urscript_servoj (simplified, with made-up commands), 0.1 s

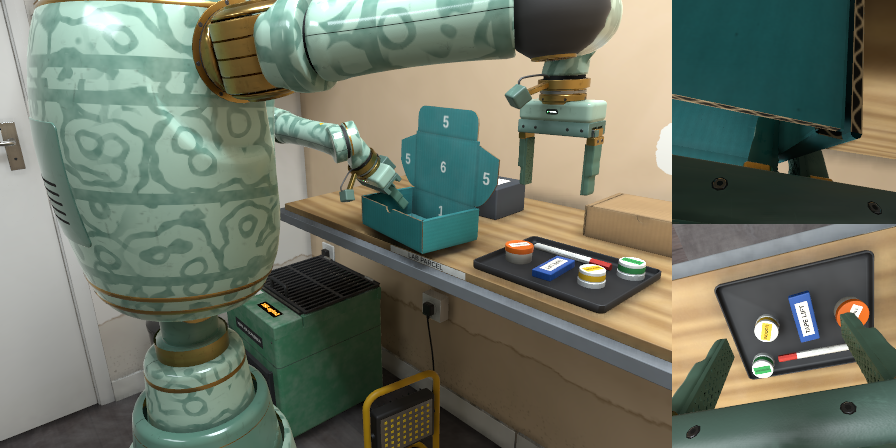R joints 106 65 -103 99 126 -104 66, 470 -381 197, -1 0 -100, 0 100 0, 90. L joints 69 21 -91 102 47 -90 108, 529 28 72, 66 -9 -74, 15 99 1, 9. Torso joints 348. Base. Camera -241 -794 396, 55 77 -31, 80 -59 -5
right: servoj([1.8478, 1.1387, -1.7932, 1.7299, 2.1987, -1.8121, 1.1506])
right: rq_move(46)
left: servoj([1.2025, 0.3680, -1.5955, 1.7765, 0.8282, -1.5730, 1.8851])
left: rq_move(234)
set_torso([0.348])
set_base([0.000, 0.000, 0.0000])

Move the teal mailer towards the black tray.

right: servoj([1.8113, 1.1091, -1.7901, 1.6948, 2.1700, -1.7757, 1.1207])
right: rq_move(74)
left: servoj([1.2060, 0.3780, -1.5868, 1.7411, 0.8275, -1.5451, 1.8680])
left: rq_move(255)
set_base([0.000, 0.000, 0.0001])
